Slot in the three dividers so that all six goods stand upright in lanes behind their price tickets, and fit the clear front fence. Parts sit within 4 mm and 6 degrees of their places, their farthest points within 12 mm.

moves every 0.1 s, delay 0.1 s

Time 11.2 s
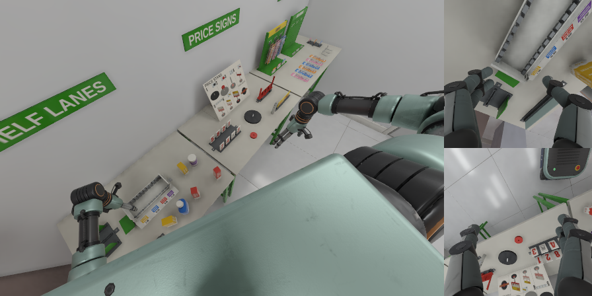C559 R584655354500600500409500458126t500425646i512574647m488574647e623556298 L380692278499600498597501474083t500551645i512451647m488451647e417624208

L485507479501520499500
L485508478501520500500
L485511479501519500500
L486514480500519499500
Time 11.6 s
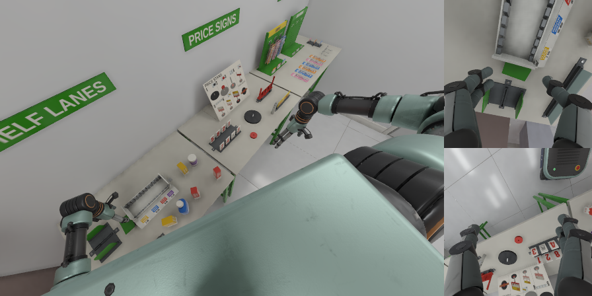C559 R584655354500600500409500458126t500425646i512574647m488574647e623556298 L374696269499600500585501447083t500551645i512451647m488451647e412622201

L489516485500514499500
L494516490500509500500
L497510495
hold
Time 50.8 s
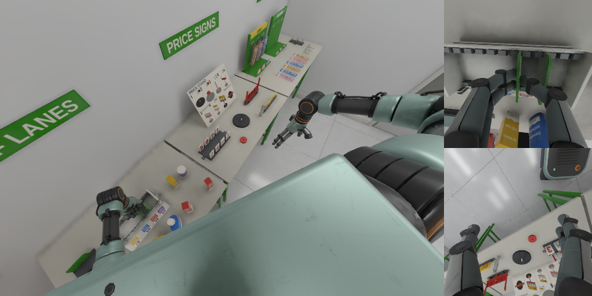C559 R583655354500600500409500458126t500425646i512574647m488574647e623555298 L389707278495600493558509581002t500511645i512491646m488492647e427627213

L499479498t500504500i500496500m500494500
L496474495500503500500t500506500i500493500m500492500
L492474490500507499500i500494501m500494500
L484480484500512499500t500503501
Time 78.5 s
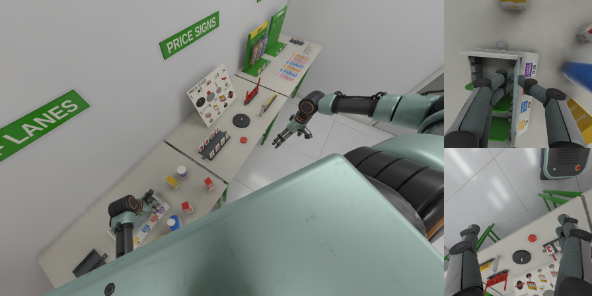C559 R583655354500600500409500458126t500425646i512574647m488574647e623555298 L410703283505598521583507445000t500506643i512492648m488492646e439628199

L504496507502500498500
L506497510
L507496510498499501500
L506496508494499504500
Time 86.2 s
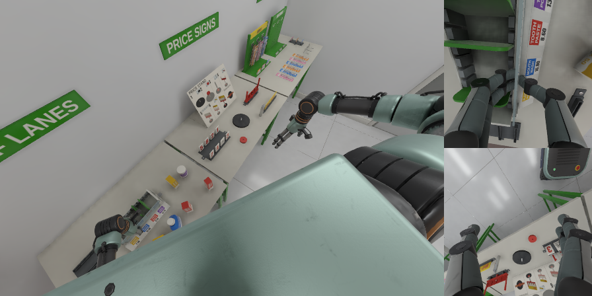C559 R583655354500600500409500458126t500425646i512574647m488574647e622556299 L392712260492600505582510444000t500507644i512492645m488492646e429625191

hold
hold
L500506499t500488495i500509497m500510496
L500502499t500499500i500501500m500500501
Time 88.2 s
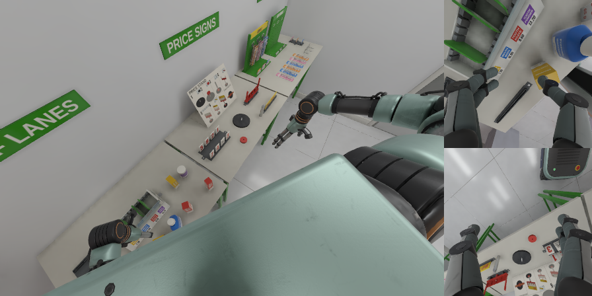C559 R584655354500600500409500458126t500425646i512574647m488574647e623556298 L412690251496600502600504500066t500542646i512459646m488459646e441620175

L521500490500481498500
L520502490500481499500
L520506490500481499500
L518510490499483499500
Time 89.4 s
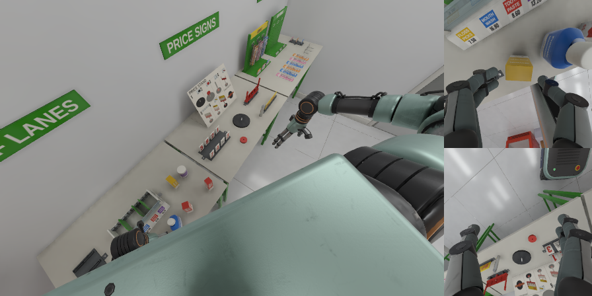C559 R584655354500600500409500458126t500425646i512574647m488574647e623556298 L426697244499600500590501544066t500542646i512459646m488459646e457619174

L500519500t500496500i500504500m500504500
L499522500500500499500t500495500i500505500m500505500
L499521499t500495500i500505500
L499513499t500495500i500505500m500505500
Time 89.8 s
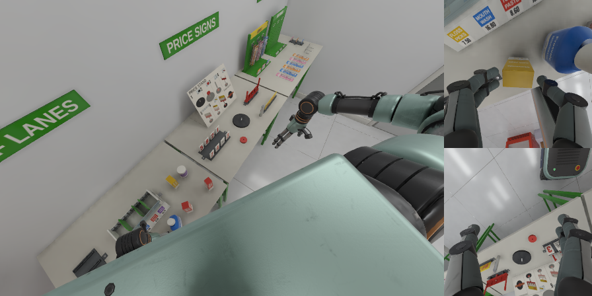C559 R583655354500600500409500458126t500425646i512574647m488574647e623556298 L426704245500600500590500544060t500539646i512462646m488462646e456620176

L500504499t500495500i500505500m500505500
Lt500495500i500505500m500505500
Lt500495500i500505500m500505500
Lt500499500i500505500m500505500
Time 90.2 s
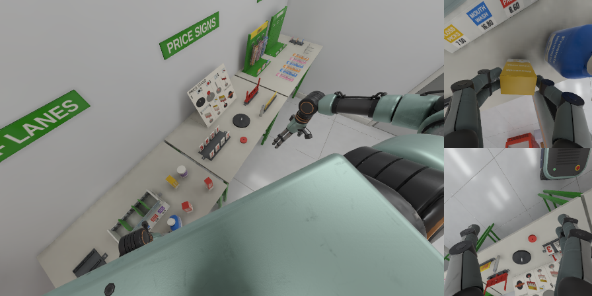C559 R584655354500600500409500458126t500425646i512574647m488574647e623556298 L426707245500600500590500544051t500535646i512467647m488466646e456620177

L499498499t500497499i500501500m500501500
L498491499t500494498i500503499m500503499
L496482500t500489498i500505499m500505499
L488472502500496500500i500506499m500506499
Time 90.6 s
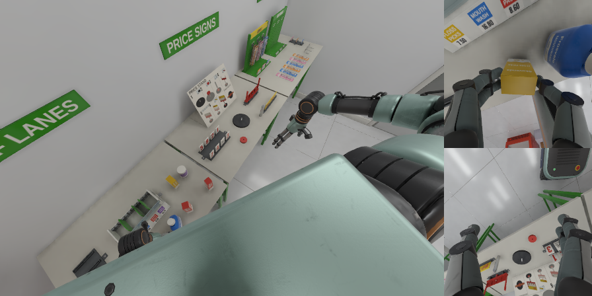C559 R583655354500600500409500458126t500425646i512574647m488574647e623556298 L426704245500600500590500544048t500533645i512468647m488468646e456620176

L478466504500493500500i500507499m500507499
L468466506500490500500i500508499
L461469508500488500500
L456471509500486500500
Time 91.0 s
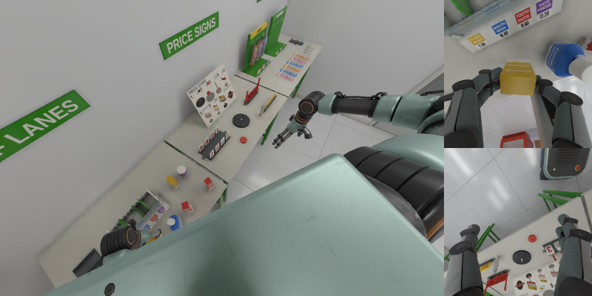C559 R583655354500600500409500458126t500425646i512574647m488574647e622556298 L416691247500600500585500553047t500532645i512468647m488468646e438619173

L454474510500486500500
L453477510500486500500
L453482509500487500500
L452486510500487500500
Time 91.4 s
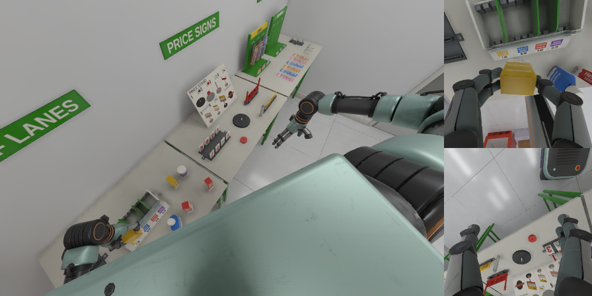C559 R584655354500600500409500458126t500425646i512574647m488574647e623556298 L397681251500600500572500569047t500532645i512468647m488468646e413613175

L451490510500488500500
L454497510501490500500
L458504509501492500500
L469508506
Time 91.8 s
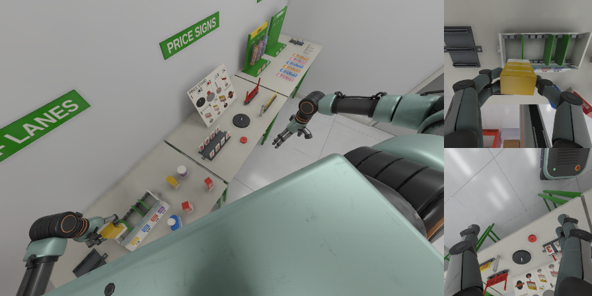C559 R584655354500600500409500458126t500425646i512574647m488574647e623556298 L377678256500600500560500580047t500532645i512468647m488468646e399609182

L480509504500498501500
L491505501
L498501499
hold
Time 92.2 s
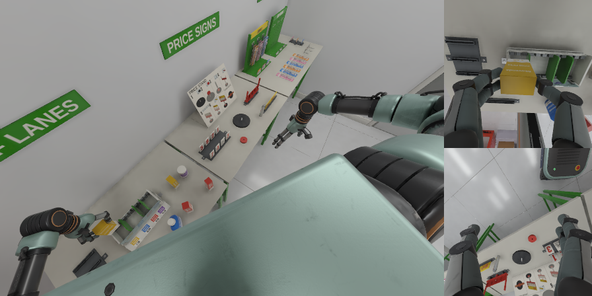C559 R584655354500600500409500458126t500425646i512574647m488574647e623555298 L369681258500600500557500582047t500532645i512468647m488468646e399610185

hold
L501506499
L501512499499500500500
L501517500
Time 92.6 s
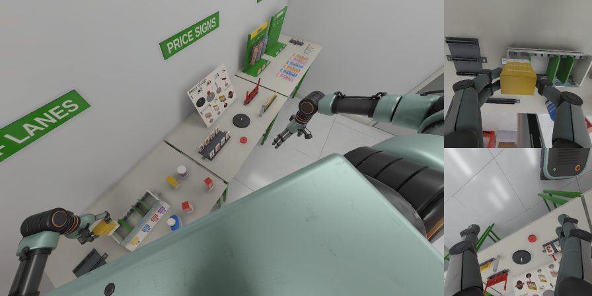C559 R584655354500600500409500458126t500425646i512574647m488574647e623556298 L370683258500600500557500582047t500532645i512468647m488468646e401612186

L500519500
L500525499
L501530498
L501526499
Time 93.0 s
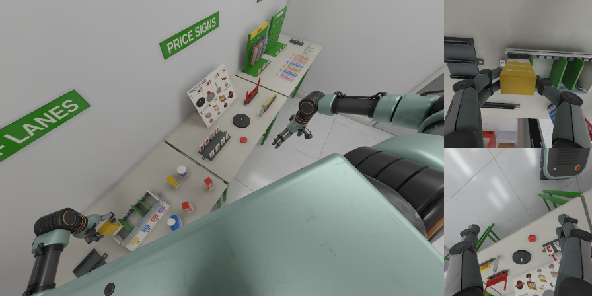C559 R584655354500600500409500458126t500425646i512574647m488574647e623556298 L370693258500600499557501582047t500532645i512468647m488468646e406616190

L500518499
L499509499
hold
hold
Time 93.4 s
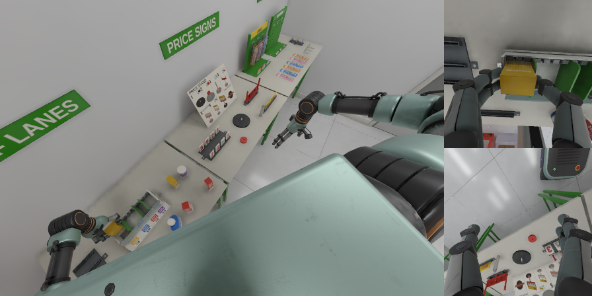C559 R584655354500600500409500458126t500425646i512574647m488574647e623556298 L370699258500600499557501582047t500532645i512468647m488468646e408618192

hold
L500499499t500494499i500506499m500505499
Lt500498500i500502500m500502500
L500499499t500501500i500499500m500499500
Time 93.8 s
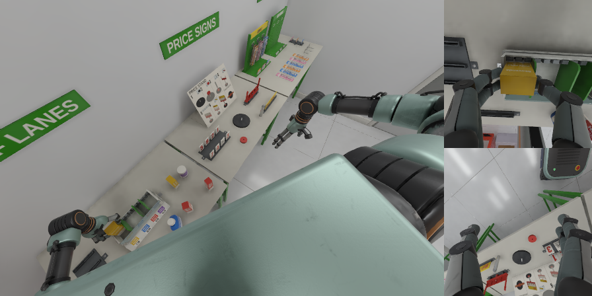C559 R584655354500600500409500458126t500425646i512574647m488574647e623556298 L370699258500600499557501582048t500533646i512468647m488468646e408618192

L500498499t500502500i500498500m500498500
L500492499t500503500i500497500m500496500
L500485499t500504500i500496500m500496500
L500478499t500507500i500493500m500494500
L500474498500500499500
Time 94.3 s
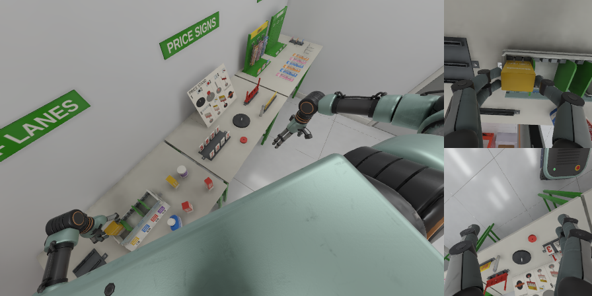C559 R584655354500600500409500458126t500425646i512574647m488574647e623556298 L370695258500600499557501582055t500537646i512464647m488464647e406616190

L500477499
L500482499
L500491499
hold
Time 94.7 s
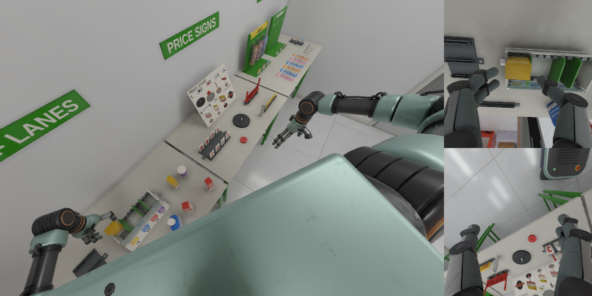C559 R584655354500600500409500458126t500425646i512574647m488574647e623556298 L370686258500600499557501582064t500541646i512460647m488460646e402613187

L500499499
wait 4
L499500498
hold
hold
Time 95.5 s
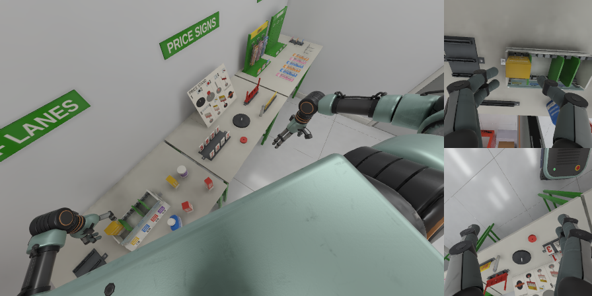C559 R584655354500600500409500458126t500425646i512574647m488574647e623556298 L370686258501600499557501582064t500542646i512460647m488460646e402613187

L500499499
hold
B500496500
B500484500
B499467501
L504497501500500501500 B498453501
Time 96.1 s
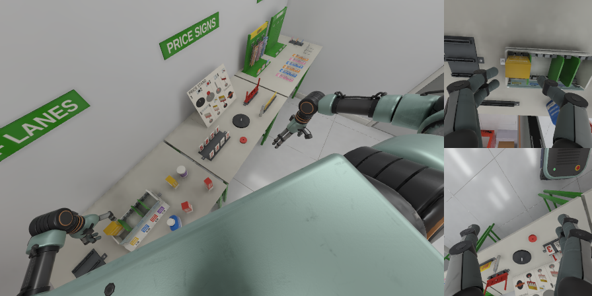C559 R585654355501600500409501458126t500425646i512574647m488574647e628556300 L371687258501600499557500582064t500542646i512459647m488460646e407613189

B498447501
B498450501
B498457501
B499472501
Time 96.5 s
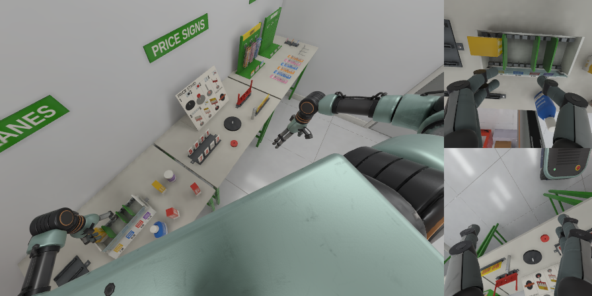C560 R583656354499600499409499458126t500425646i512574647m488574647e622555298 L369685257500600499557501582064t500542646i512459647m488460646e401613187

hold
hold
hold
hold
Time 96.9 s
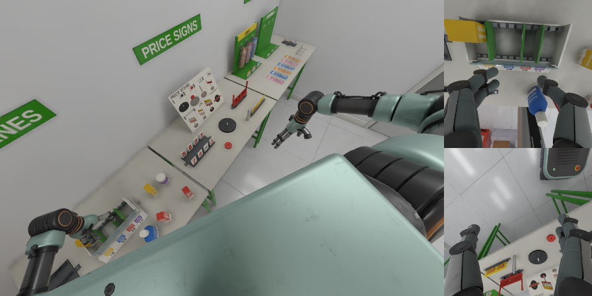C559 R583654354500600500409500458126t500425646i512574647m488574647e622555298 L369686257500600499557501582064t500542646i512459647m488460646e401613187

hold
hold
hold
hold
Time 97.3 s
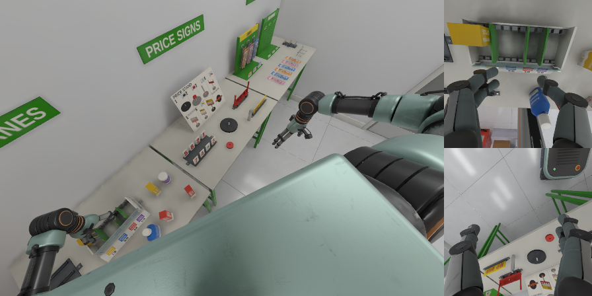C559 R583655354500600500409500458126t500425646i512574647m488574647e623556298 L369686258500600499557501582064t500542646i512459647m488460646e401613187

hold
hold
R499498498 L501493501500503500500t500501500i500499500m500498500
L505486506500507500500
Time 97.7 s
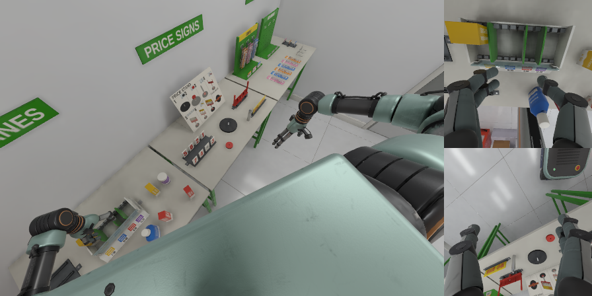C559 R584655354500600500409500458126t500425646i512574647m488574647e624556298 L370686258500600499558501582064t500542646i512459647m488460646e402613187

L509485512500512500500
L512489517500516500500
L512493519500518500500
L511496519500518500500
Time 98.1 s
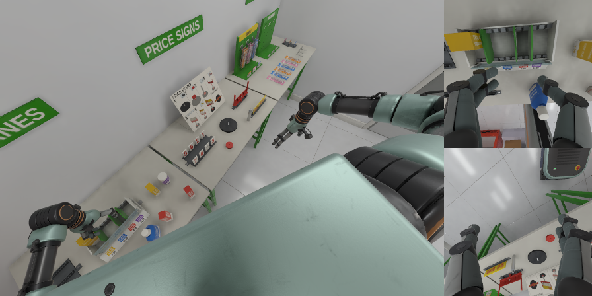C559 R584655354500600500409500458126t500425646i512574647m488574647e623556298 L373681264500600499572501569066t500542646i512459647m488459646e404616192

L511499518500518499500
L512500519501519499500
L512501519501519500500
L512501519500519500500
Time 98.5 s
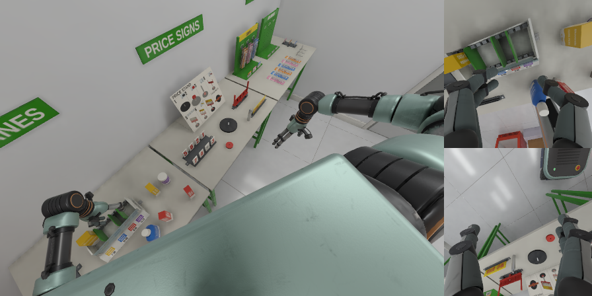C559 R584655354500600500409500458126t500425646i512574647m488574647e623556298 L378681272501600499588500547066t500542646i512459647m488459646e411621200

L513502519500518500500
L512502520500518500500
L512503519500519500500
L512503518500519500500
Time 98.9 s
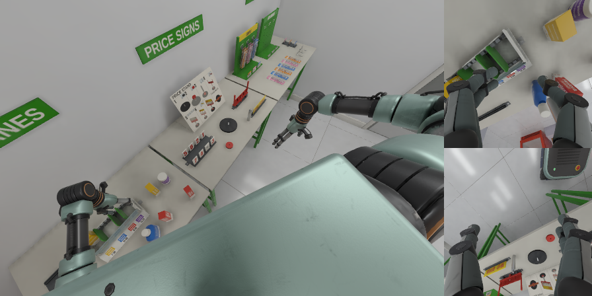C559 R584655354500600500409500458126t500425646i512574647m488574647e623556298 L383682280500600499597500525066t500542646i512459647m488459646e416624208

L512504519501519500500
L512505519501518500500
L512506519501518500500
L511506518500518500500
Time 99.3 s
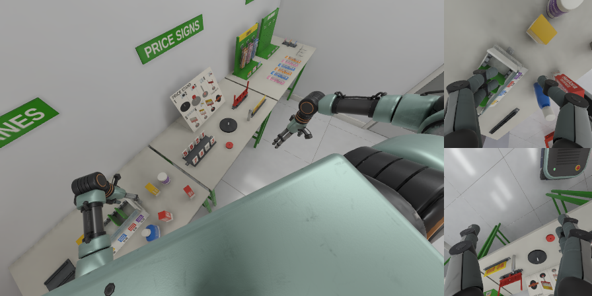C559 R584655354500600500409500458126t500425646i512574647m488574647e623556298 L389684289500600500600500495066t500542646i512459647m488459646e423626218

L511506519500519500500
L512507519500519500500
L512509519501519500500
L512510519501519500500
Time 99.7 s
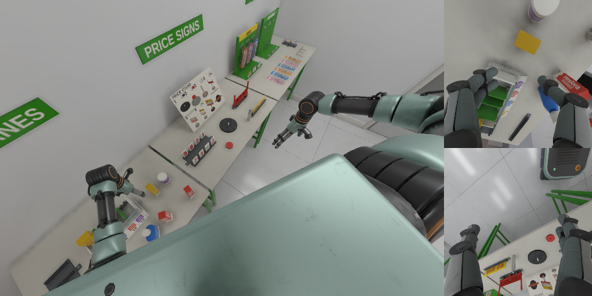C559 R584655354500600500409500458126t500425646i512574647m488574647e623556298 L394687298500600499595500468066t500542646i512459647m488459646e429626227

L511513518500518500500
L510515517500517500500
L507517512500513500500
L504516506501507500500
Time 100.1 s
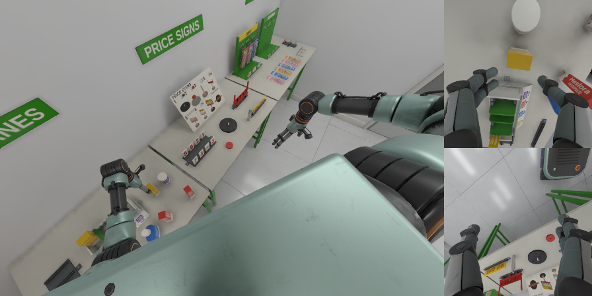C559 R584655354500600500409500458126t500425646i512574647m488574647e623556298 L398693306500600499583500445066t500542646i512459647m488459646e432625234

L502510502501503500500
hold
hold
hold
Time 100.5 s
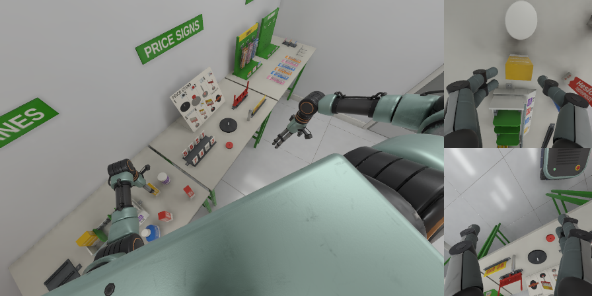C559 R584655354500600500409500458126t500425646i512574647m488574647e623555298 L399697307500600500581500441066t500542646i512459647m488459646e432625235

hold
hold
L501509499
L502519500500501500500t500496500i500504500m500504500
L501523500t500495500i500505500m500505500
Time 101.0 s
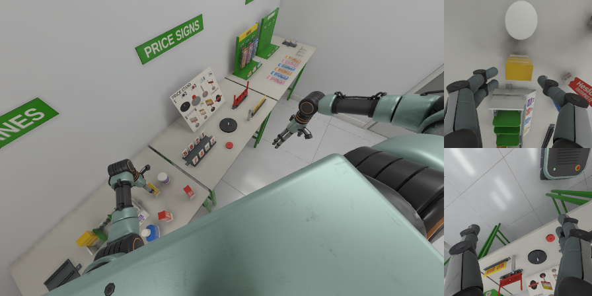C559 R584655354500600500409500458126t500425646i512574647m488574647e623556298 L400699307500600500581500441066t500542646i512459647m488459646e432624236

L500521500t500495500m500505500
L500512499t500495500i500505500m500505500
L500504499t500495500i500505500m500505500
Lt500495500i500505500m500505500
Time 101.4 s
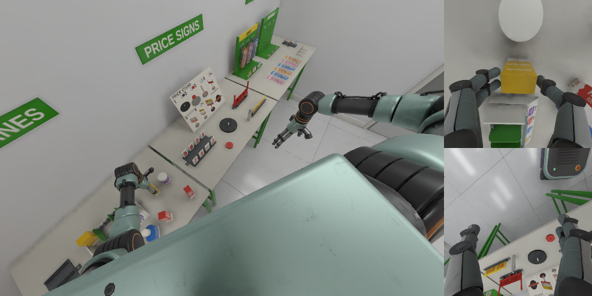C559 R584655354500600500409500458126t500425646i512574647m488574647e623555298 L400707307500600500580500440055t500536646i512464647m488464646e431623238

Lt500495500i500505500m500505500
Lt500498500i500505500m500505500
L500498498t500498500i500502500m500501500
L499489498t500494499i500504499m500503500
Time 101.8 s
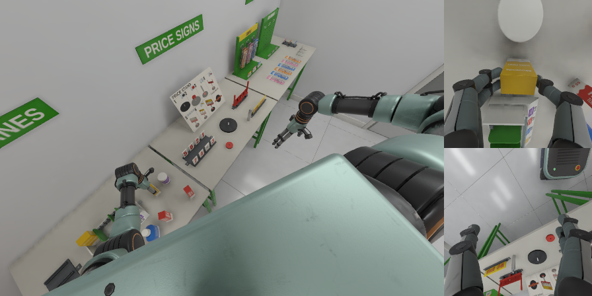C559 R584655354500600500409500458126t500425646i512574647m488574647e623556298 L400707307500600500580500440049t500534646i512468647m488468647e431624238

L498478496500502500500t500490498i500506499m500505499
L493468490500508500500m500506499
L489463483500513500500t500490497i500508498m500508498
L486465477501517500500t500490498
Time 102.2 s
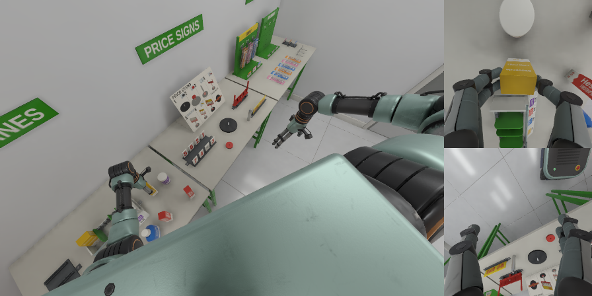C559 R584655354500600500409500458126t500425646i512574647m488574647e623555298 L398695304500600500574500433047t500532645i512468647m488468647e431625232

L485471475501519500500
L483477474500520501500m500507499
L483480474499520501500
L483483474499519500500
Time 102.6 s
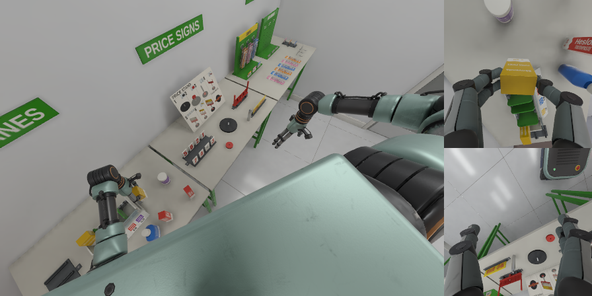C559 R584655354500600500409500458126t500425646i512574647m488574647e623556298 L391684294499600501552501414047t500532645i512468647m488468646e426627221

L483485474500519500500
L482487473500520500500
L482488472500520500500
L481488472500520500500
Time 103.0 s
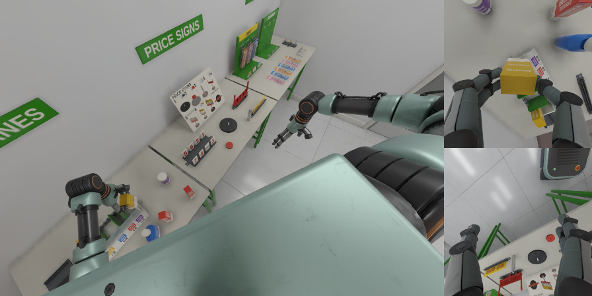C559 R584655354500600500409500458126t500425646i512574647m488574647e623556298 L384679283499600501525501403047t500532645i512468647m488468646e417624209

L482490472500519500500
L481491472500520500500
L480492472499520500500
L480493471499520500500
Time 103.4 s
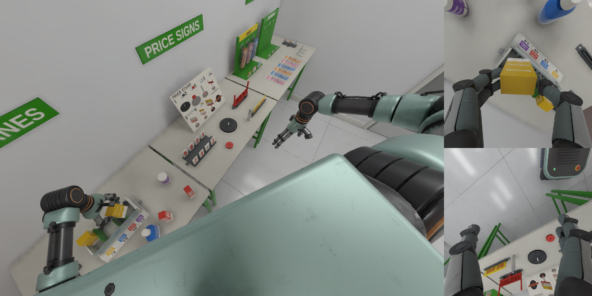C559 R584655354500600500409500458126t500425646i512574647m488574647e623556298 L376675271499600501496501400047t500532645i512468647m488468646e406618197

L480495471500519500500
L478497469500519500500
L477498469499519499500
L475500467499520499500
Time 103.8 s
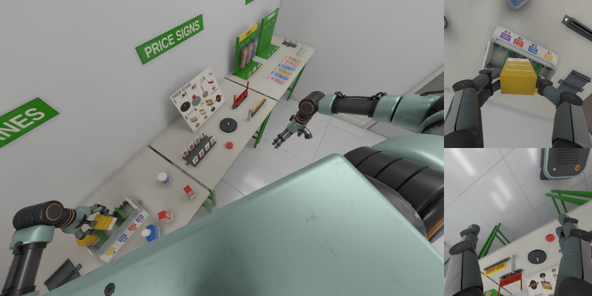C559 R584655354500600500409500458126t500425646i512574647m488574647e623556298 L367674259499600500468500405047t500532645i512468647m488468646e395606185

L473504465500520500500
L471509464500517500500
L471513466500514500500
L477514474500509500500
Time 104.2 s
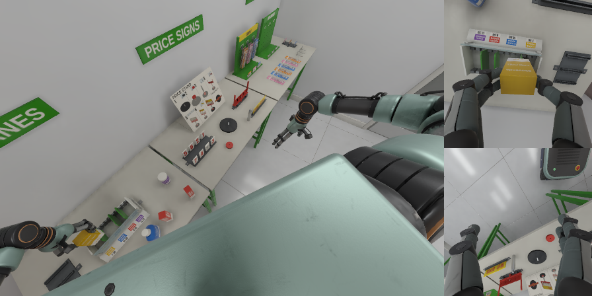C559 R584655354500600500409500458126t500425646i512574647m488574647e623556298 L356677245500600500446500416047t500532645i512468647m488468646e386592177

L483513482500505500500
L492507491
hold
hold
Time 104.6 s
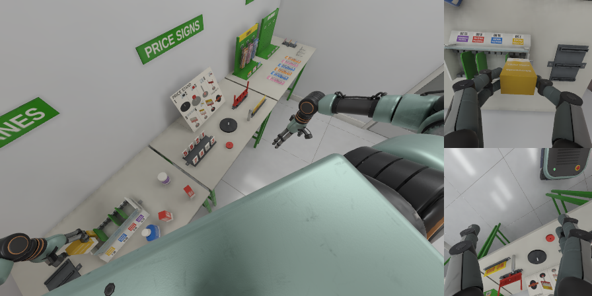C559 R584655354500600500409500458126t500425646i512574647m488574647e623556298 L351681241500600500442500419047t500532645i512468647m488468646e386592176

L501499499
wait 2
L501499499
L502499499
hold
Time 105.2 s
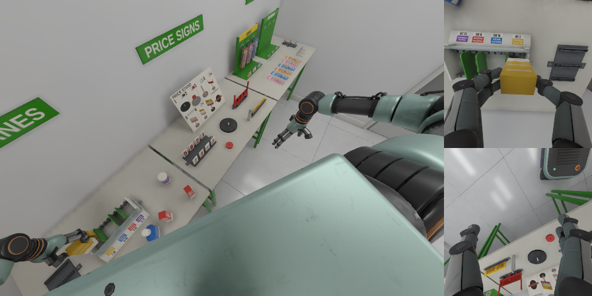C559 R584655354500600500409500458126t500425646i512574647m488574647e623556298 L351681241500600500442500419047t500532645i512468647m488468646e386592176

hold
hold
L498504502500500501500
L497508504501499502500
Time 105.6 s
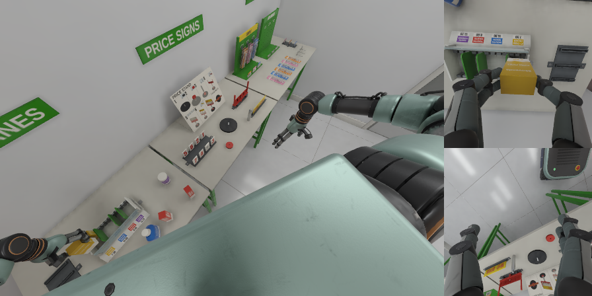C559 R584655354500600500409500458126t500425646i512574647m488574647e623556298 L351682241499600500442500419047t500532645i512468647m488468646e387593176

L498510504
L499511501
L500517500
L500522499
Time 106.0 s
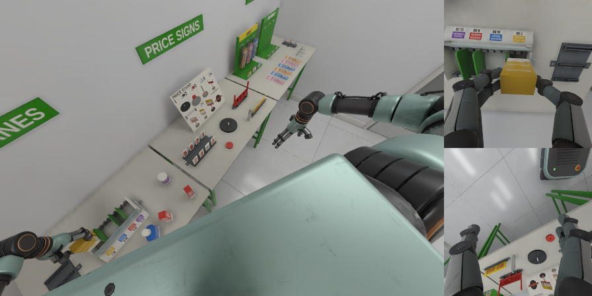C559 R584655354500600500409500458126t500425646i512574647m488574647e623556298 L350687242498600501443500418047t500532645i512468647m488468646e390599179

L501525499
L501524499
L501521499
L500514499
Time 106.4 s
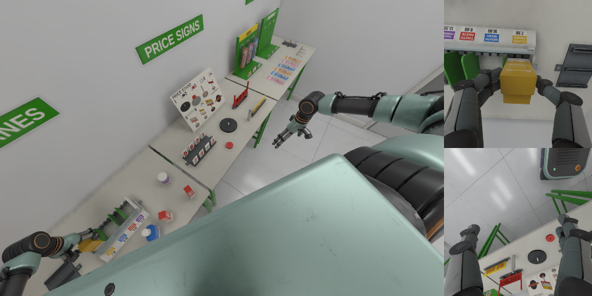C559 R584655354500600500409500458126t500425646i512574647m488574647e623556298 L350698242499600501443500418047t500532645i512468647m488468646e396607184

L500506499
hold
hold
Lt500495499i500504499m500504499
L500499499t500500499i500501500m500501500
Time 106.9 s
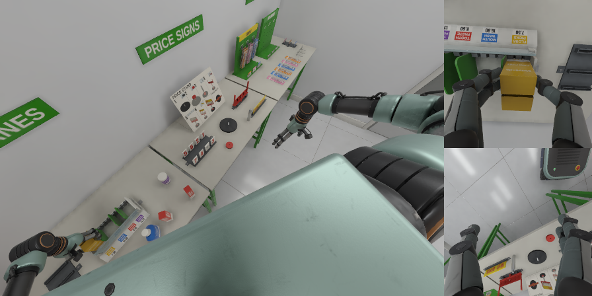C559 R584655354500600500409500458126t500425646i512574647m488574647e623556298 L350699242498600501443500418047t500533645i512468646m488468646e396608185

Lt500502500i500499500m500498500
L500497499t500503500i500497500m500497500
L500488499t500503500i500496500m500496500
L501479499t500500501i500499500m500499500
L503474502500499500500t500507500i500493500m500493500
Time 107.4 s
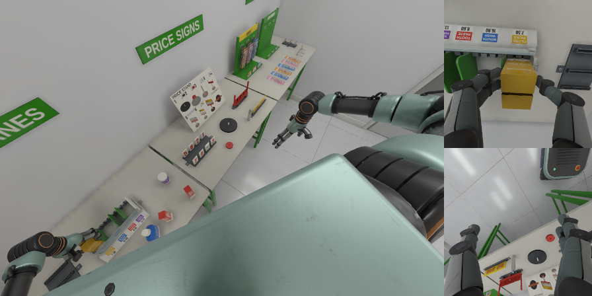C559 R584655354500600500409500458126t500425646i512574647m488574647e623556298 L350697242498600501443500418053t500536645i512466647m488466646e395606184

L506474507500496500500
L514480518500490500500i500494500
L522485528500485499500
L526491535500482499500
